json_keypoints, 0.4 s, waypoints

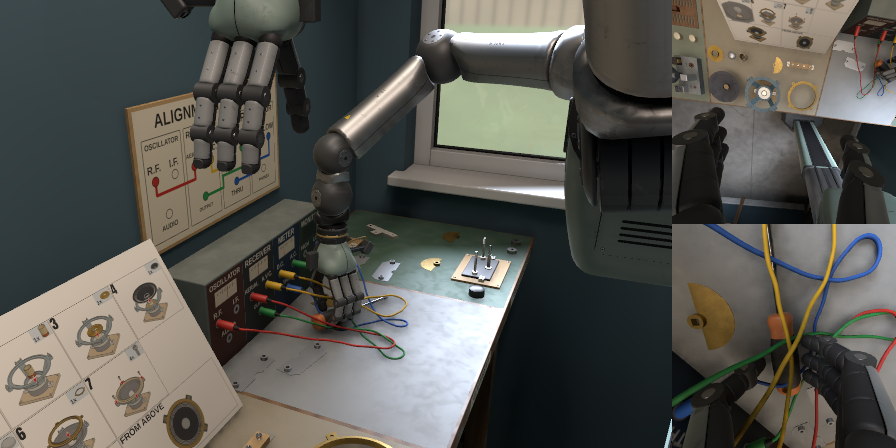R 526 -201 30, -3 8 -100, -87 49 7, 41, tips 0 -30 145, 23 28 147, 0 28 147, -23 29 147. L 402 273 494, 0 0 -100, 0 -100 0, 126, tips 0 76 145, 23 -74 147, 0 -74 147, -23 -74 147. Base. Camera 139 767 622, 34 -87 -37, -93 -36 0
{"right": {"points": [529.6, -209.8, 149.1, 552.1, -215.6, 27.5, 499.4, -185.6, 31.5], "thumb": [0.0, -30.4, 145.1], "index": [23.0, 27.8, 146.6], "middle": [0.0, 28.1, 146.7], "ring": [-23.0, 28.6, 146.6]}, "left": {"points": [402.3, 272.6, 614.4, 402.2, 199.5, 494.5, 402.1, 345.6, 494.3], "thumb": [0.0, 75.7, 144.9], "index": [23.0, -74.1, 146.5], "middle": [0.0, -74.1, 146.5], "ring": [-23.0, -74.1, 146.5]}, "base": [0.0, 0.0, 0.000]}

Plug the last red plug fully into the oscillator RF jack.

{"right": {"points": [530.3, -208.2, 145.3, 551.6, -213.4, 23.8, 501.1, -184.7, 27.7], "thumb": [0.0, -28.4, 145.1], "index": [23.0, 26.7, 146.3], "middle": [0.0, 26.1, 146.7], "ring": [-23.0, 26.6, 146.6]}, "left": {"points": [402.4, 272.2, 614.3, 402.2, 199.1, 494.4, 402.0, 345.2, 494.3]}, "base": [0.1, 0.1, 0.000]}
